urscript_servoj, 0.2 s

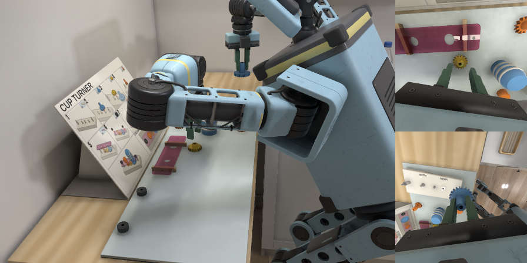R joints -16 143 72 119 -56 83 -58, 393 -140 1039, 0 0 -100, -75 -67 0, 20. L joints 136 47 -98 128 100 -86 85, 402 180 920, 1 0 -100, 10 -100 0, 40. Torso joints 350. Base. Camera -179 1049 1452, 49 -75 -45, -85 -53 -5
servoj([-0.2744, 2.4958, 1.2510, 2.0787, -0.9719, 1.4442, -1.0046]) # right
rq_move(208) # right
servoj([2.3816, 0.8222, -1.7152, 2.2278, 1.7370, -1.5023, 1.4833]) # left
rq_move(163) # left
set_torso([0.350])
set_base([0.000, 0.000, 0.0000])

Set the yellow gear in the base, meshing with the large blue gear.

servoj([-0.2589, 2.4998, 1.2449, 2.0727, -0.9573, 1.4444, -0.9584]) # right
rq_move(232) # right
servoj([2.3639, 0.8195, -1.7261, 2.2276, 1.7142, -1.4948, 1.4859]) # left
set_base([0.000, 0.000, 0.0001])
